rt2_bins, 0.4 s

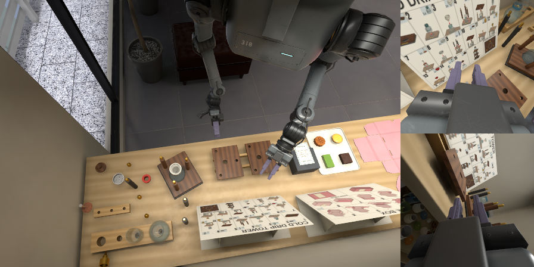R 182 -103 59, 90 43 -3, 8 -10 99, 26. L 358 167 227, 79 -18 -59, -26 -96 -5, 26. Base. Camera 698 -2 1164, -40 -15 -90, -37 93 0

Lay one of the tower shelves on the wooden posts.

0 137 159 111 110 113 143 184 128 128 128 128 128 128 183 128 128 128
